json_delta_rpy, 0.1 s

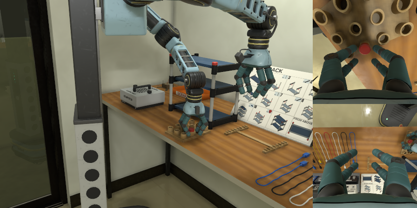R 403 -362 1061, 0 0 -100, -36 93 0, 32, tips 19 -24 131, 19 24 131, -19 24 131, -19 -24 131. L 313 -98 819, 1 0 -100, 100 -3 1, 34, tips 19 25 131, 19 -25 131, -19 -24 131, -19 25 131. Base. Camera -92 -1131 1297, 22 92 -31, 97 -23 1

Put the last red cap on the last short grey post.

{"left": {"grip": 0.27, "thumb": {"thumb_x": 0.0, "thumb_y": -5.7, "thumb_z": 0.1}, "index": {"index_x": 0.0, "index_y": 5.5, "index_z": 0.0}, "middle": {"middle_x": 0.0, "middle_y": 5.1, "middle_z": 0.0}, "ring": {"ring_x": 0.0, "ring_y": -4.8, "ring_z": 0.6}}}
